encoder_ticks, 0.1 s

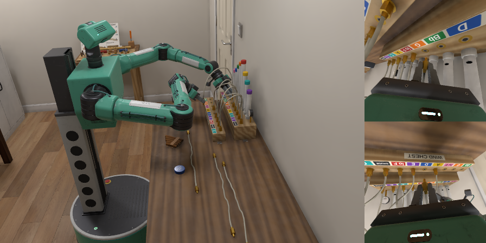R joints 83 15 -88 109 39 -80 77, 594 92 159, 67 26 -70, -35 94 1, 15. L joints 91 43 -99 83 97 -36 -9, 780 184 138, 51 -51 -69, 71 71 0, 15. Torso joints 529. Base. Camera 452 -1503 921, 1 87 -49, 100 -5 -6
2990,2215,1052,3293,2495,1134,2926,15,3078,2539,926,2994,3156,1640,1948,15,529,0,0,2048

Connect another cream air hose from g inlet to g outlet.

2989,2212,1052,3289,2494,1135,2925,0,3068,2525,925,2987,3146,1649,1957,0,529,0,0,2048
